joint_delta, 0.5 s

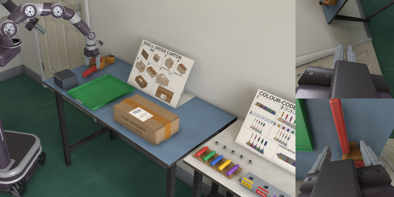R joints 54 56 31 55 0 38 145, 344 -588 821, 0 0 -100, 32 95 -1, 80. L joints -28 37 36 71 -89 -34 -38, 494 -180 961, 17 -72 -67, -16 65 -74, 12. Torso joints 749. Base. Camera -1813 -1424 2014, 82 17 -54, 21 -98 0

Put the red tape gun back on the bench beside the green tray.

R499473495514496524504500 B500500500
